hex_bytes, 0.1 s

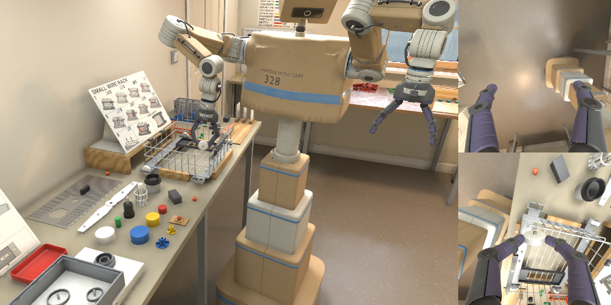R -84 541 1218, -10 99 1, -99 -10 7, 32, tips 0 -25 146, 0 24 146. L 482 328 832, 0 100 0, -88 0 47, 126, tips 0 75 146, 0 -74 147. Base. Camera 725, 1 43 90, 100 -3 0

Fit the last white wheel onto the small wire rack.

800800800800800800DCE80080080080080080080480080180080080000080080080080080080081780B80D
